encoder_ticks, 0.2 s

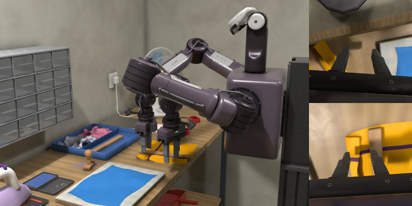R joints 118 11 -121 95 -63 25 -8, 482 -30 865, -1 0 -100, -1 -100 0, 41. L joints 117 28 -106 129 -73 16 171, 334 69 882, 0 0 -100, 35 94 0, 45. Torso joints 621. Base. Camera -99 1254 1405, 38 -89 -24, -92 -39 -1
3390,2179,672,3126,1333,2337,1962,41,3374,2366,846,3521,1220,2228,3989,45,621,0,0,2048

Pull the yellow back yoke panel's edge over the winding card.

3379,2148,673,3078,1330,2348,1963,42,3374,2365,847,3522,1220,2228,3990,45,621,0,0,2048
